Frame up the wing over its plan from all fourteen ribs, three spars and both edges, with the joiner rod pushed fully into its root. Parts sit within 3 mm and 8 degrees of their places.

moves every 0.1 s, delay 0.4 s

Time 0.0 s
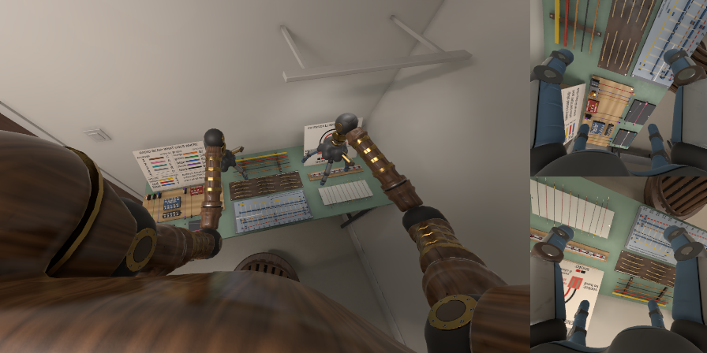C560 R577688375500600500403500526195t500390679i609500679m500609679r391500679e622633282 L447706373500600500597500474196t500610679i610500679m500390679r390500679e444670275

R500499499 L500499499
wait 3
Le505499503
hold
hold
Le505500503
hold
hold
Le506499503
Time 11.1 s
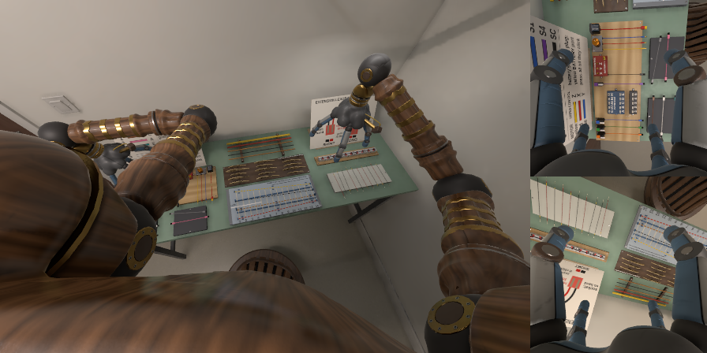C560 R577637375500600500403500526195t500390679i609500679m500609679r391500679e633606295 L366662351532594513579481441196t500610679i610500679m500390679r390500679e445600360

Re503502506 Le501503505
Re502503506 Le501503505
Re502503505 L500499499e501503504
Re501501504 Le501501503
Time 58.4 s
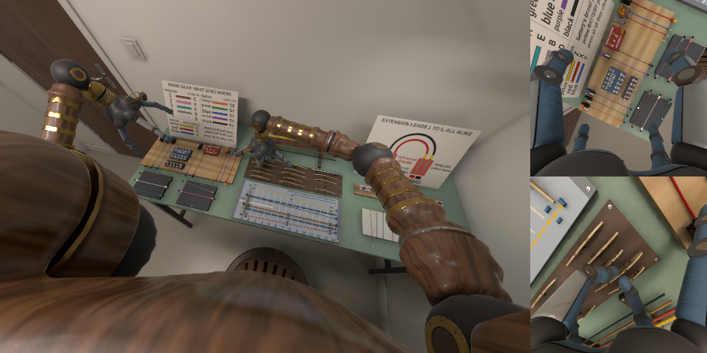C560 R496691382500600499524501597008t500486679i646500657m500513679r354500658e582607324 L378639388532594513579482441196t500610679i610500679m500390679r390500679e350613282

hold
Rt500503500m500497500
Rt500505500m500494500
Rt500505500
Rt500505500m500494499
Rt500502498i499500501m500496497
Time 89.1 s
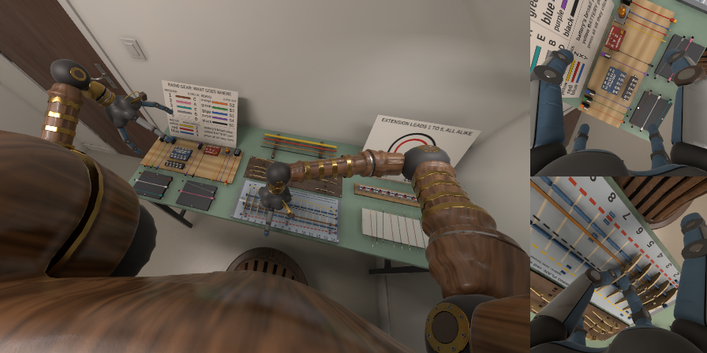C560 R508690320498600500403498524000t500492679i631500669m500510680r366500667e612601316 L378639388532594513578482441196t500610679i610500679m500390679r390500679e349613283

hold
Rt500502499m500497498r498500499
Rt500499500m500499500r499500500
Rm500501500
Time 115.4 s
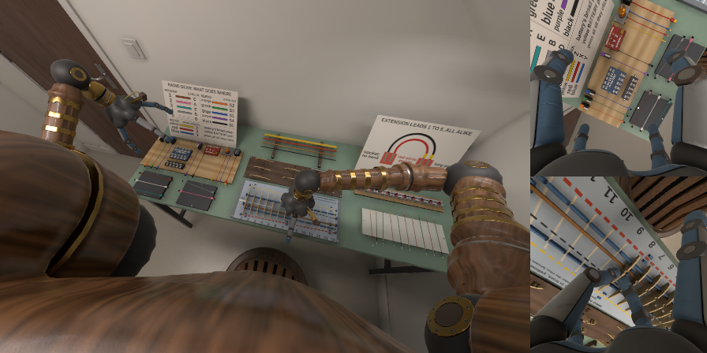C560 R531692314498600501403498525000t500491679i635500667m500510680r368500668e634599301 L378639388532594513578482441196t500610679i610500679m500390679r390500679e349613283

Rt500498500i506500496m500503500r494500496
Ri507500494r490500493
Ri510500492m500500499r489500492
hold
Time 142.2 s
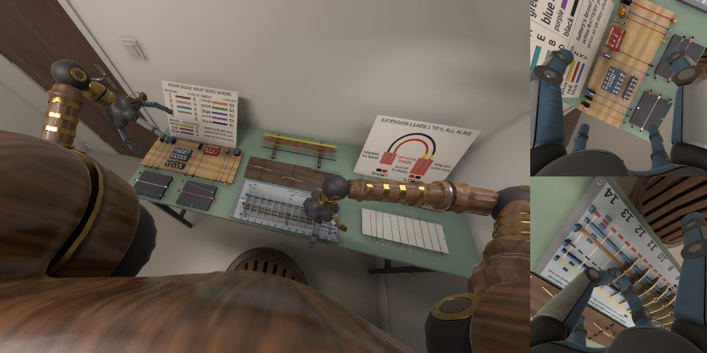C560 R555692308500600500403500524000t500491679i632500668m500510679r367500668e651595280 L378639388532594513578482441196t500610679i610500679m500390679r390500679e349613283

Ri503500498r499500500
Ri508500494m500502500r492500494
R501498499t500499500i511500492r488500491
R501495499i510500492r490500492
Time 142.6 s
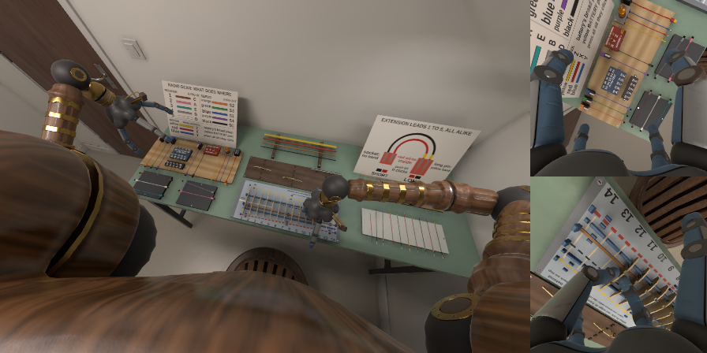C560 R555692308500600500403500524004t500488679i632500668m500512679r368500668e651595280 L378639388532594513578482441196t500610679i610500679m500390679r390500679e349613283

R500490499i507500495r493500494
R500485499i504500497
R500485502500503500500r497500498
R498488506500507500500i501500499
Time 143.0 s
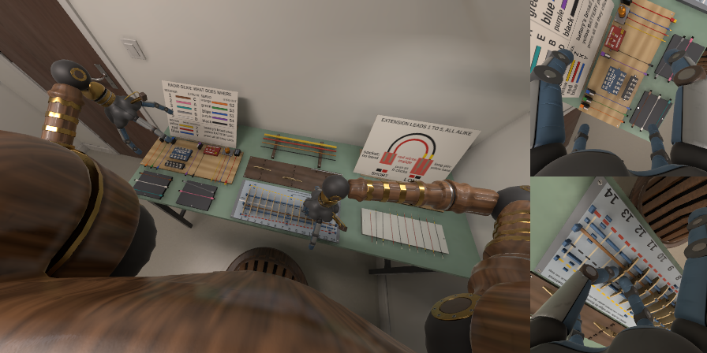C560 R555692308500600499403500524008t500486679i640500662m500514679r360500663e651595280 L378639388532594513578482441196t500610679i610500679m500390679r390500679e349613283

R494493516500515500500
R489497527500525500500i502500498e486517511
R486500535500532500500e481523514
R484500539500536500500r499500499e477526515
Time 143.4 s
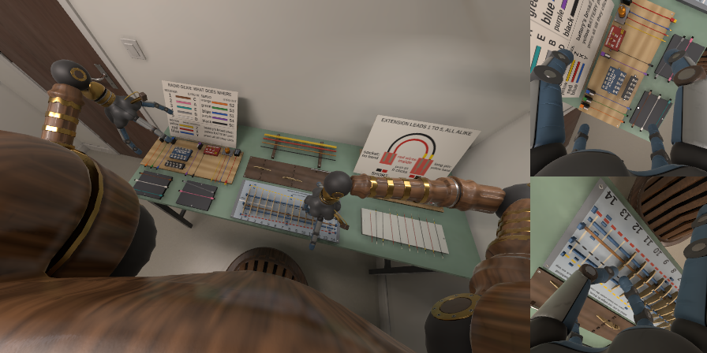C560 R554686309500600500404500527008t500486679i645500658m500514679r354500658e652593281 L378639388532594513578482441196t500610679i610500679m500390679r390500679e349613283

R483500541501538500500e474527515
R483499542501539500500e472525516
R484500542501539500500r498500498e471523517
R484501542501539499500e470521517
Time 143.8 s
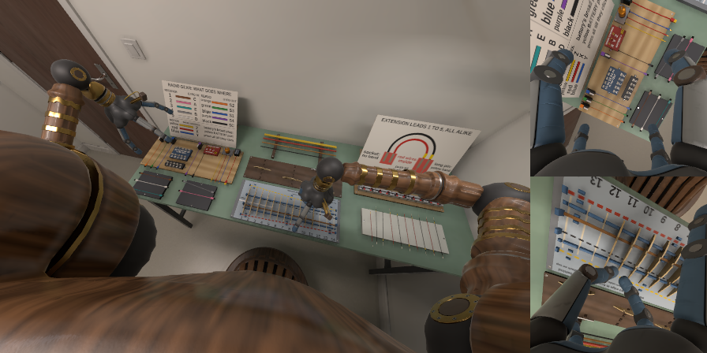C560 R549685322500600499422500563008t500486679i644500660m500514679r355500659e647599285 L378639388532594513579482441196t500610679i610500679m500390679r390500679e349613283

R484502540501537499500e469519517
R484502537502534500500e471515516
R488502530502528500500
R493501520502519500500
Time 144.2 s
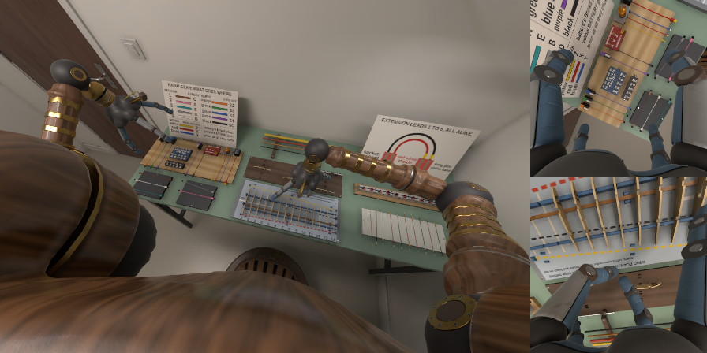C560 R542685341500600499471501596008t500486679i644500660m500514679r356500659e635610291 L378639388532594513579482441196t500610679i610500679m500390679r390500679e349613283

R496500510502510500500
hold
R501499500
hold
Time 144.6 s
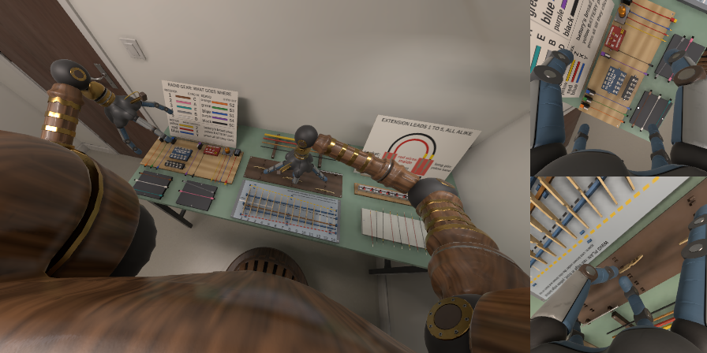C560 R536686356500600498519502598008t500486679i644500660m500514679r356500659e623617298 L378639388532594513579482441196t500610679i610500679m500390679r390500679e350613282

hold
R500507499
R500513499
R500514498
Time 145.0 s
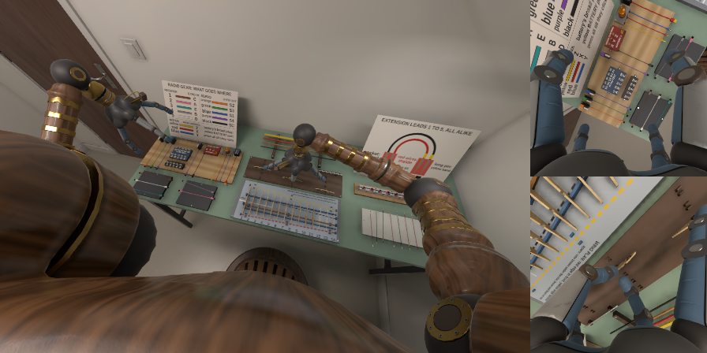C560 R535686358500600500524500597008t500486679i644500660m500514679r356500659e621618299 L378639388532594513579482441196t500610679i610500679m500390679r390500679e349613283

R500511498
R501508499
R501505499
R501503499
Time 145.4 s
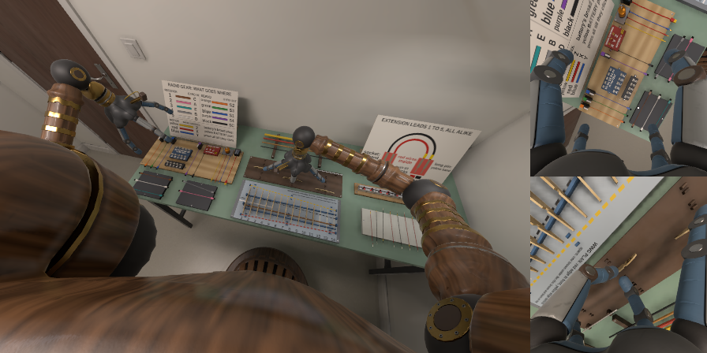C560 R535690358500600500524500597008t500486679i644500660m500514679r356500659e620619298 L378639388532594513578482441196t500610679i610500679m500390679r390500679e349613283

hold
hold
hold
Rt500505500i502500498m500495500r498500498
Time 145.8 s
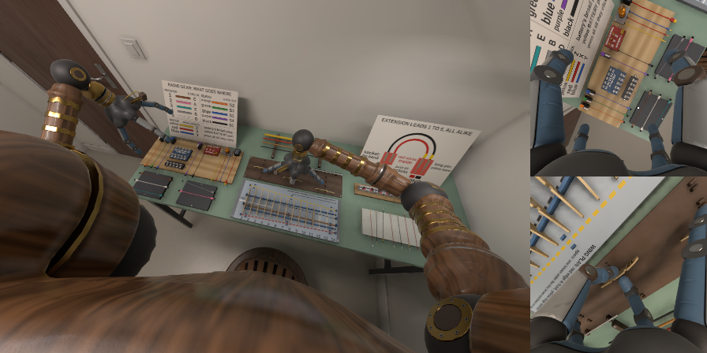C560 R535693358500600500524500597008t500486679i644500660m500514679r356500659e620621297 L378639388532594513578482441196t500610679i610500679m500390679r390500679e349613283

hold
Rt500506500m500495500
Rt500500499m500495500
Rt500504497i502500498m500495497r499500499
Ri499500501r501500501
Rt500506498i498500502m500495496r503500502
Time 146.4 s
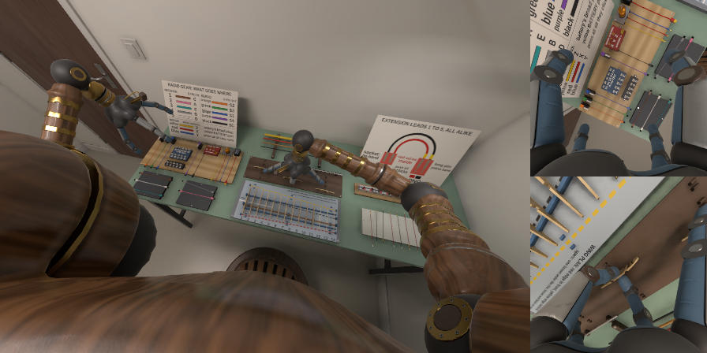C560 R535693358500600500524500597003t500489679i643500660m500511679r357500660e620621297 L378639388532594513578482441196t500610679i610500679m500390679r390500679e349613283

Ri497500502r503500502
R500497498t500504499i497500502r503500502
R500493499m500494497r506500504e501494504
R501486499i495500503r507500505
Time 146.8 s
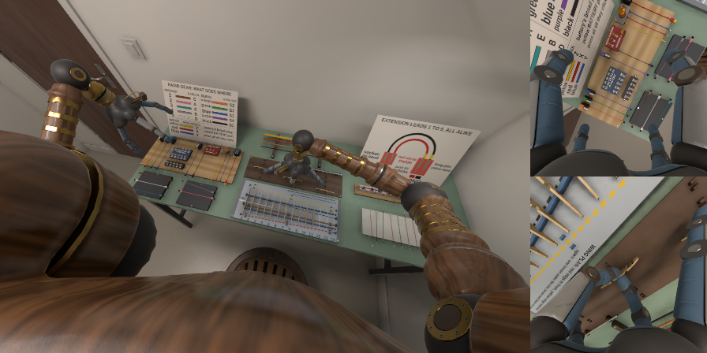C560 R535693358500600500524500597000t500490679i642500661m500509679r358500661e620621297 L378639388532594513578482441196t500610679i610500679m500390679r390500679e349613283

R501479499i494500504
R502479496500497500500
R505484491500493500500
R510490481500485500500
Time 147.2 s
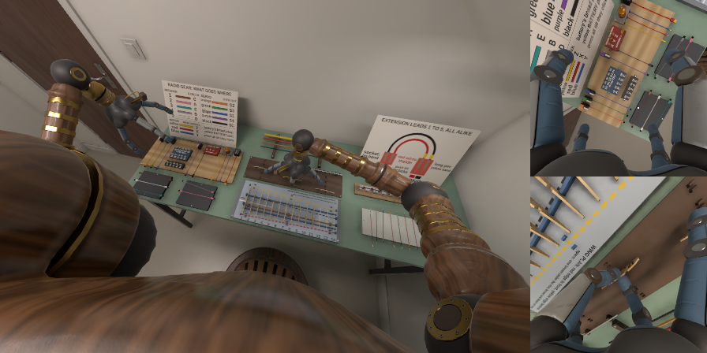C560 R535692358500600500524500597000t500491679i638500664m500510679r362500664e620620298 L378639388532594513578482441196t500610679i610500679m500390679r390500679e349613283

R517496470500475500500e523489488
R521499462499468500500e530485484
R524499457499464500500e532482481
R525500455499462500500e533479479
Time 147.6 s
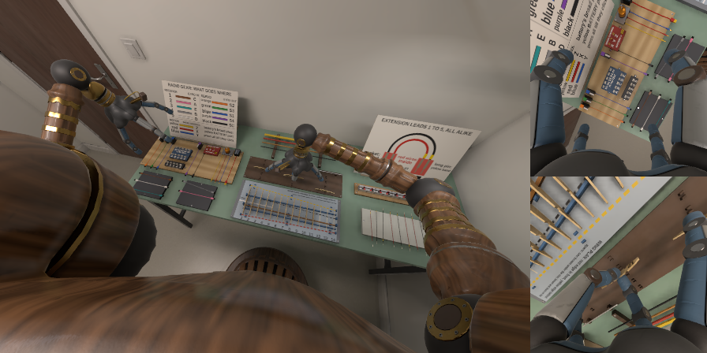C560 R536684357500600500519500598000t500491679i633500668m500510679r368500668e623617298 L378639388532594513578481441196t500610679i610500679m500390679r390500679e350613282

R525500455499461500500e532476479
R525500454499461500500e530474479
R525501454499461500500e529471479
R524503456499463500500
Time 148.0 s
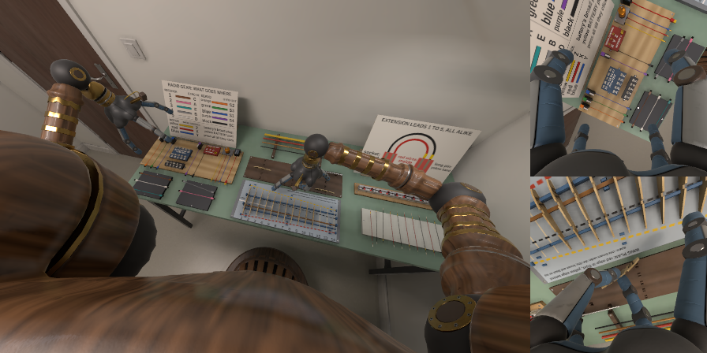C560 R544683342500600501474499596000t500491679i633500668m500510679r368500668e635611291 L378639388532594513578481441196t500610679i610500679m500390679r390500679e349613283

R522504459499465500500
R518504466499472500500
R513503477499482500500
R507501488499490499500
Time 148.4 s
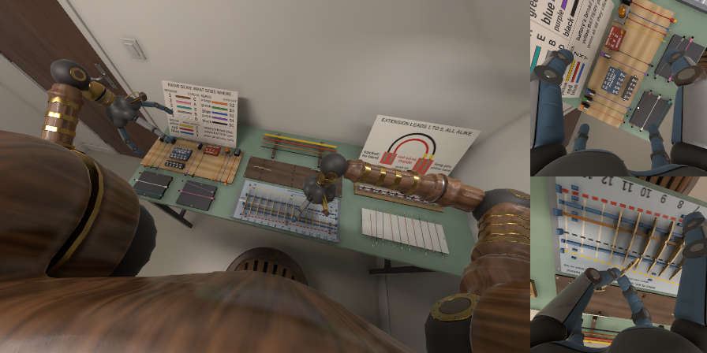C560 R554684322500600501424499565000t500491679i633500668m500510679r368500668e649600280 L378639388532594513578481441196t500610679i610500679m500390679r390500679e349613283

R503500495
hold
hold
hold
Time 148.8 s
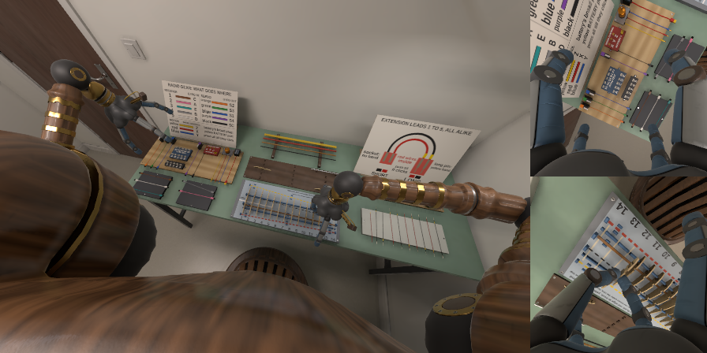C560 R562685308499600501404499528000t500491679i633500668m500510679r368500668e657590273 L378639388532594513578482441196t500610679i610500679m500390679r390500679e349613283

R501505499
R501511499500499500500
R501511498
R501509499
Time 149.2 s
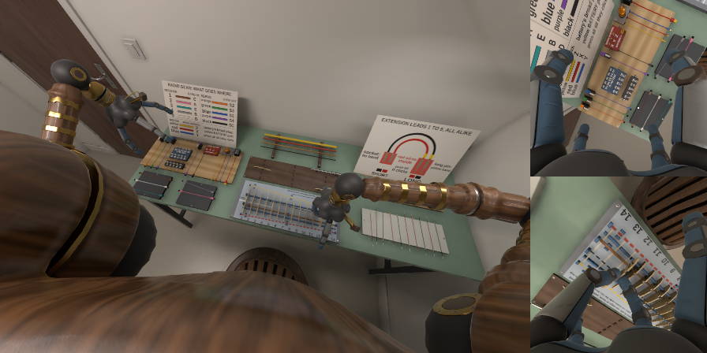C560 R562685307500600500403500524000t500491679i633500668m500510679r368500668e657589273 L378639388532594513578481441196t500610679i610500679m500390679r390500679e349613283

R501507499
R501505499
R501504499
R500503499
